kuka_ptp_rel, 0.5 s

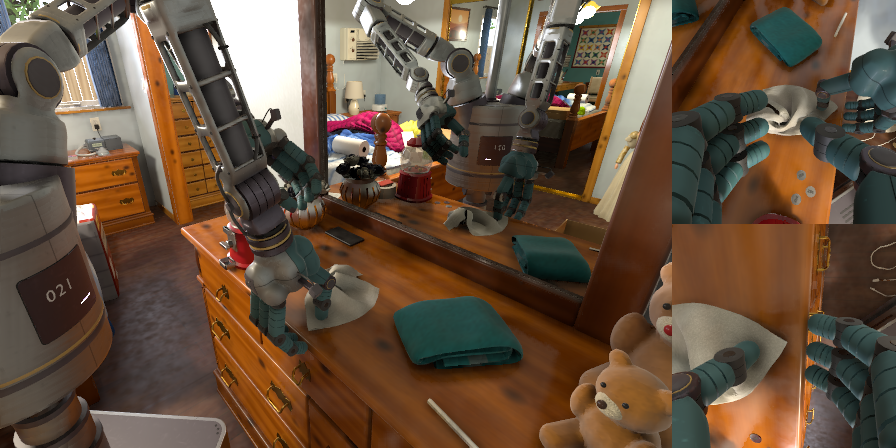R joints -29 63 -15 110 61 1 95, 627 93 15, 19 18 -96, -69 -68 -26, 59, tips 0 -46 232, 37 41 234, 0 41 234, -37 41 234. L joints 89 40 64 139 26 -10 -15, 589 294 241, 64 -37 -67, -49 -87 0, 38, tips 0 35 232, 37 -32 234, 0 -32 234, -37 -32 234. Torso joints 226. Camera 748 -548 562, -7 90 -42, 100 7 -1

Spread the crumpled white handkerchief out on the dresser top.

R: PTP_REL {A1 22.36, A2 -2.04, A3 22.62, A4 4.98, A5 -11.44, A6 -18.90, A7 -3.73}
R: GRIP(42.0)
R: SET_thumb({thumb_x 0.0, thumb_y 2.5, thumb_z -0.8})
L: PTP_REL {A1 0.06, A2 -0.06, A3 0.01, A4 -0.07, A5 0.00, A6 0.14, A7 0.00}
L: GRIP(38.8)
